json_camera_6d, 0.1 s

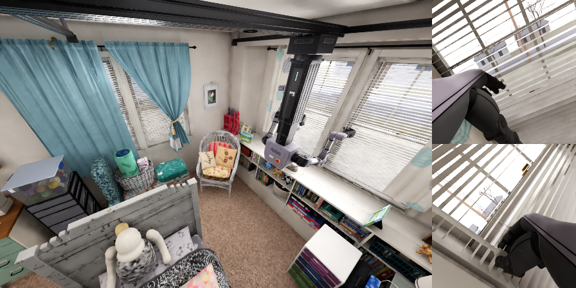R 1403 -156 1527, 39 -50 77, 92 20 -33, 11, tips 15 34 124, 22 60 125, 5 60 125, -11 40 61, -27 37 55. L 950 -589 1829, 44 70 57, -70 66 -27, 96, tips 15 12 123, 26 -105 124, 5 -106 125, -16 -106 122, -40 -102 103. Base. Camera 1318, 0 -84 -54
{"right": {"position": [1.403, -0.156, 1.527], "rotation": [-0.008, -0.843, -0.538, 0.921, 0.204, -0.333], "gripper": 0.011, "thumb": [0.015, 0.034, 0.124], "index": [0.022, 0.060, 0.125], "middle": [0.005, 0.060, 0.125], "ring": [-0.011, 0.040, 0.061], "little": [-0.027, 0.037, 0.055]}, "left": {"position": [0.950, -0.589, 1.829], "rotation": [0.561, 0.279, -0.779, -0.701, 0.660, -0.269], "gripper": 0.096, "thumb": [0.015, 0.012, 0.123], "index": [0.026, -0.105, 0.124], "middle": [0.005, -0.106, 0.125], "ring": [-0.016, -0.106, 0.122], "little": [-0.040, -0.102, 0.103]}, "base": [0.000, 0.000, 0.000]}

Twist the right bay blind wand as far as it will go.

{"right": {"position": [1.402, -0.157, 1.527], "rotation": [0.001, -0.839, -0.545, 0.799, 0.328, -0.504], "gripper": 0.000, "thumb": [0.019, 0.067, 0.107], "index": [0.020, 0.041, 0.117], "middle": [0.005, 0.042, 0.116], "ring": [-0.011, 0.041, 0.058], "little": [-0.027, 0.037, 0.053]}, "left": {"position": [0.950, -0.589, 1.829], "rotation": [0.561, 0.279, -0.779, -0.701, 0.660, -0.269], "gripper": 0.096, "thumb": [0.015, 0.012, 0.123], "index": [0.026, -0.105, 0.124], "middle": [0.005, -0.106, 0.125], "ring": [-0.016, -0.106, 0.122], "little": [-0.040, -0.102, 0.103]}, "base": [0.000, 0.000, 0.000]}
